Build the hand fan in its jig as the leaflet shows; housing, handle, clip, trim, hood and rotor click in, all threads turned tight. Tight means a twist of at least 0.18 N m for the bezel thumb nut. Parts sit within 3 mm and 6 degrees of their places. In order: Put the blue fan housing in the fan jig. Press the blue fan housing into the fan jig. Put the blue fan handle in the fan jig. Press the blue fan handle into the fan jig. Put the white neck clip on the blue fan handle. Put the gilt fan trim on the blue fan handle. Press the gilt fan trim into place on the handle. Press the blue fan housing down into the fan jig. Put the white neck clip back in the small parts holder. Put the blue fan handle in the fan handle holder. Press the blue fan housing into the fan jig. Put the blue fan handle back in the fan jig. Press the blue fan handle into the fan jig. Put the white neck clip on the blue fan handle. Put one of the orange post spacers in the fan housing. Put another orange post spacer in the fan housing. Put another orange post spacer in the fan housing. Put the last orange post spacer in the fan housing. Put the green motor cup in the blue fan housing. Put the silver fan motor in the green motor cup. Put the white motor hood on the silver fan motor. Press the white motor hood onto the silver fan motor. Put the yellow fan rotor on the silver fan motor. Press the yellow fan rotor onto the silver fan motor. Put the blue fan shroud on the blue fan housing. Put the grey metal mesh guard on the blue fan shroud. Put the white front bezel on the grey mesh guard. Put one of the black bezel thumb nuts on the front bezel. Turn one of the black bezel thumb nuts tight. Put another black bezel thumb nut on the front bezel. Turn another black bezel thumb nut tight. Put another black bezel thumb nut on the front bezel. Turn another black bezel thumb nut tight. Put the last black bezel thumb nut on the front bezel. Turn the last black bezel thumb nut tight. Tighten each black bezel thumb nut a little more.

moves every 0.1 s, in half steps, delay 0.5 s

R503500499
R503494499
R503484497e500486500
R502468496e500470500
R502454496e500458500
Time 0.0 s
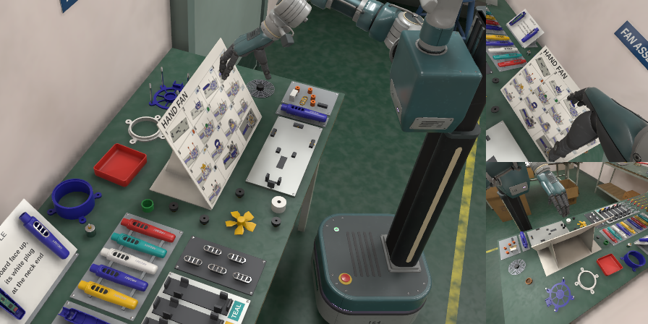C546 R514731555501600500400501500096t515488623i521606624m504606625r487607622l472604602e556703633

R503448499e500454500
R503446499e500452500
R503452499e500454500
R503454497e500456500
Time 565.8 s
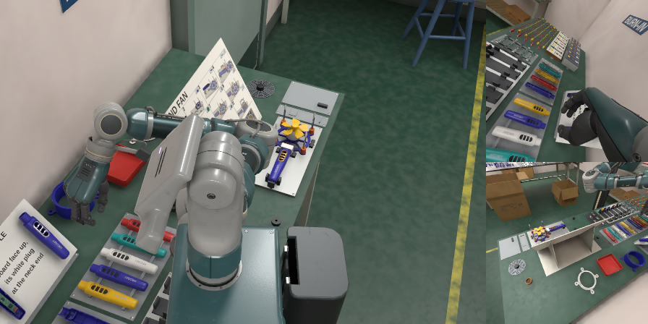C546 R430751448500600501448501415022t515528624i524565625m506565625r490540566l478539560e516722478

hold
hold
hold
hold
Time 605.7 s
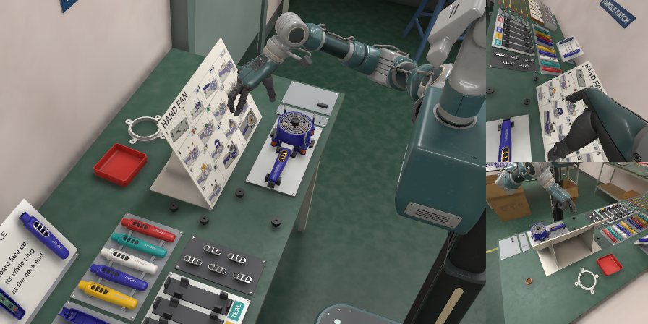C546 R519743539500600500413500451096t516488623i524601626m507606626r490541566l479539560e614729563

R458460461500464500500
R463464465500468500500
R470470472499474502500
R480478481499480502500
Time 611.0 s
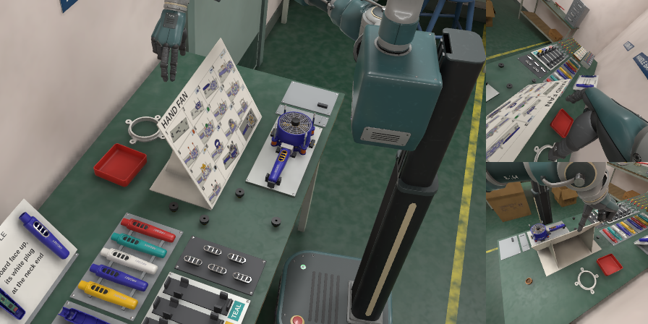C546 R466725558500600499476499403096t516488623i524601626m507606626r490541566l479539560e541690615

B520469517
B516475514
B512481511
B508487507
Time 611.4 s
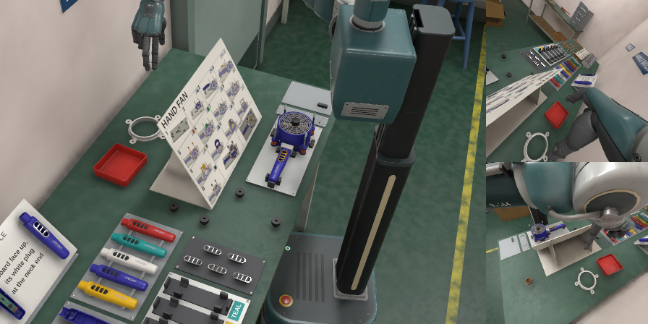C546 R452725569500600499484499401096t516488623i524601626m507606626r490541566l479539560e522690632

B504494503
hold
hold
hold
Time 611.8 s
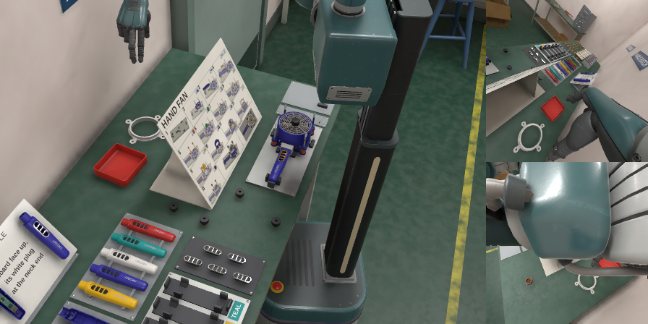C546 R442725576500600499489499401096t516488623i524601626m507606626r490541566l479539560e509690643

hold
hold
hold
hold
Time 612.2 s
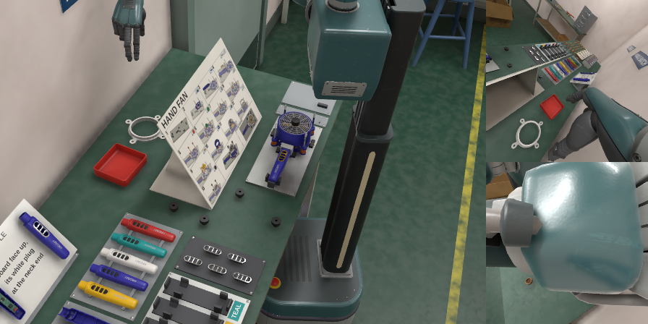C546 R440725577500600499490499401096t516488623i524601626m507606626r490541566l479539560e506690645

hold
hold
hold
hold
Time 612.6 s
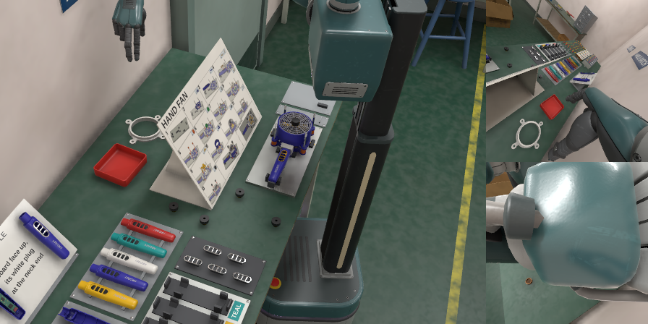C546 R440725577500600499490499401096t516488623i524601626m507606626r490541566l479539560e506690645

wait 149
R502528496500498500500
R502560496
R499590497500496500500
R499602497500494500500
R500610496502494501500e498544490
R500612496502496501500e497542488
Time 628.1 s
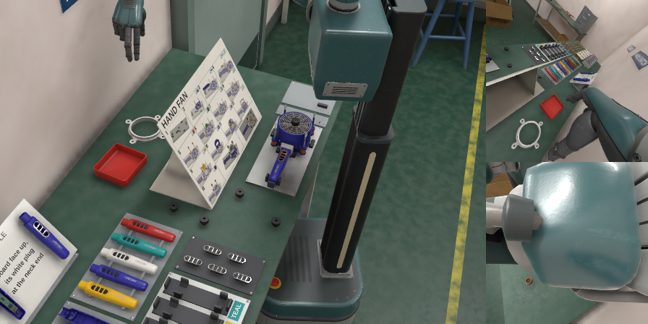C546 R440725577500600499490499401096t516488623i524601626m507606626r490541566l479539560e506690645

R499610497500496500500e499544487
R501612498500494500500e497550481
R499610497499494502500e496550479
R500606496
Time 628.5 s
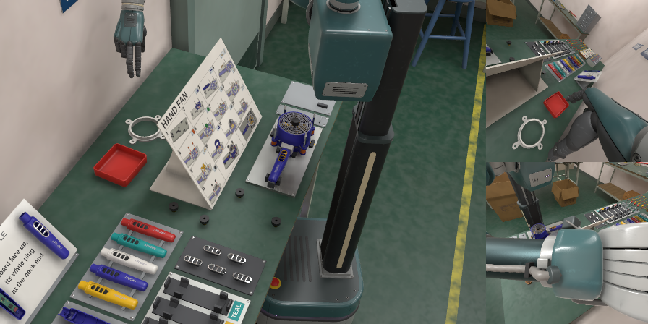C546 R440741577501600499493499400096t516488623i524601626m507606626r490541566l479539560e506698645

R500588496500496500500
R501566498
R501542498501498503500
R501526498501498503500
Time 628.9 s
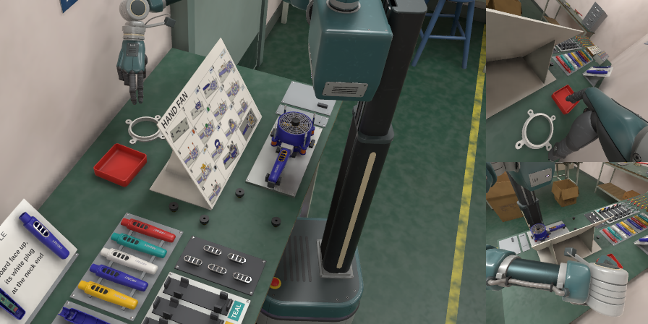C546 R439765577501600500496500400096t516488623i524601626m507606626r490541566l479539560e506707642

R502510496
hold
hold
hold
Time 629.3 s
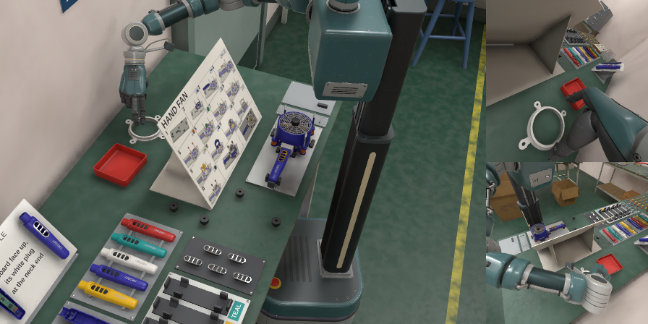C546 R439784577501600500499500400096t516488623i524601626m507606626r490541566l479539560e505716637

hold
hold
hold
R503500499
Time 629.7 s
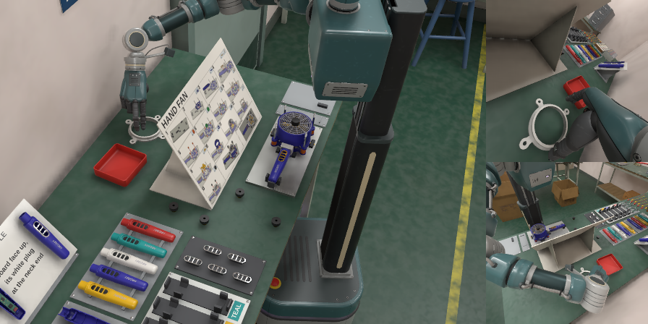C546 R439787576500600500500500400096t516488623i524601626m507606626r490541566l479539560e505718636

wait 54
R507522499
R509546499500502500500
R509554499
R504544500e497516486
R503532499
R501522498
hold
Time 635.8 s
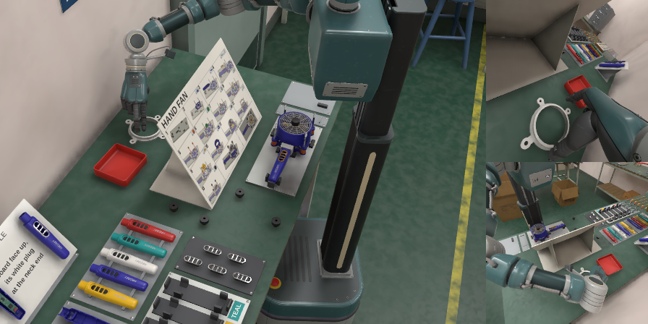C546 R439790577500600500500500400096t516488623i524601626m507606626r490541566l479539560e505718636

Ri500505499
R503500499i500506498
Ri500504499
Ri500501500
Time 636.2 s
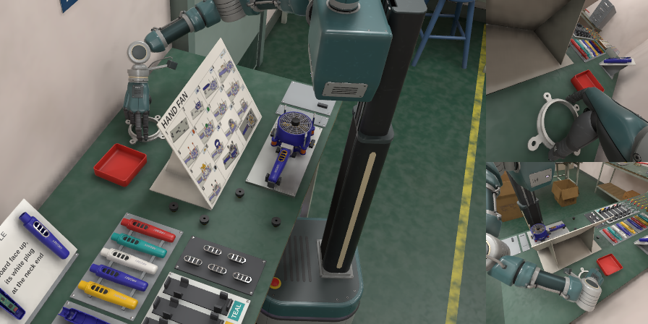C546 R440799577500600500500500400096t516488623i524601626m507606626r490541566l479539560e505722633

hold
hold
Rt499509501i500495501m500495499
Ri500492501
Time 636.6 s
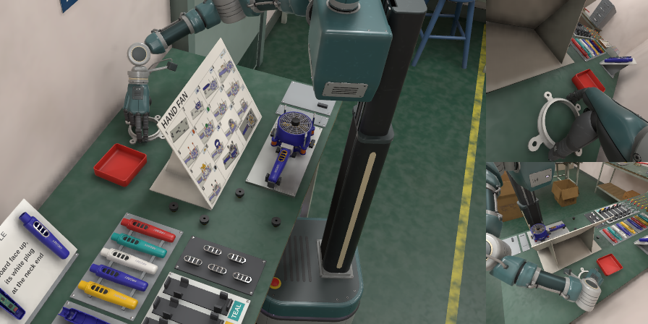C546 R440800577500600500500500400096t516488623i524607624m507606626r490541566l479539560e505723633

Rt500508501i500492501m500496500
Rt500501500i500494500m500500501
Rt500509502i500496502m500496501
Rt500516502i499494502m500492500r500500497l501501498
Rt501523502i499491502m500490500
Rt501520502i499489502r500500497l501500497
R503490499r500500497l501500497
